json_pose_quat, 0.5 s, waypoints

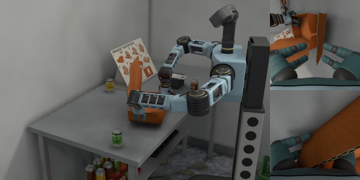R 383 -119 -1, 0 -1 -100, 67 74 -1, 6, tips 19 -16 107, 19 6 107, -19 10 108, -19 -17 108. L 459 228 127, -1 -77 -64, 1 64 -77, 33, tips 18 25 110, 19 -25 109, -19 -25 110, -19 25 109. Base. Camera 162 1829 922, 19 -90 -38, -98 -20 0
{"right": {"position": [0.383, -0.119, -0.001], "rotation": [0.003, 0.359, 0.933, -0.005], "gripper": 0.006, "thumb": [0.019, -0.016, 0.107], "index": [0.019, 0.006, 0.107], "middle": [-0.019, 0.010, 0.108], "ring": [-0.019, -0.017, 0.108]}, "left": {"position": [0.459, 0.228, 0.127], "rotation": [0.003, -0.009, -0.906, 0.424], "gripper": 0.033, "thumb": [0.018, 0.025, 0.110], "index": [0.019, -0.025, 0.109], "middle": [-0.019, -0.025, 0.110], "ring": [-0.019, 0.025, 0.109]}, "base": [0.000, 0.000, 0.000]}

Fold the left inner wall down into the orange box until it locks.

{"right": {"position": [0.382, -0.119, -0.007], "rotation": [-0.003, 0.357, 0.934, -0.005], "gripper": 0.000, "thumb": [0.019, -0.012, 0.104], "index": [0.019, -0.002, 0.100], "middle": [-0.019, 0.001, 0.100], "ring": [-0.019, -0.007, 0.101]}, "left": {"position": [0.461, 0.252, 0.066], "rotation": [0.005, -0.008, -0.893, 0.450], "gripper": 0.034, "thumb": [0.018, 0.026, 0.110], "middle": [-0.019, -0.025, 0.109]}}
